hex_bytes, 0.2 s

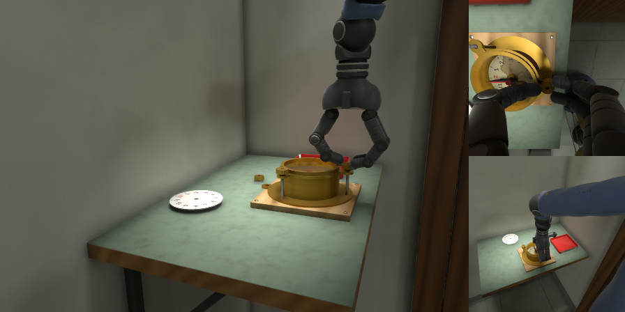R 229 196 701, 0 100 0, 88 0 -48, 14, tips 0 -20 158, 15 17 160, -15 17 160. Base. Camera 279, -1 23 97, 100 3 0

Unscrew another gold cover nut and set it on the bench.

7EE8007F38007F8353FFE800800800800800800800800800800800800
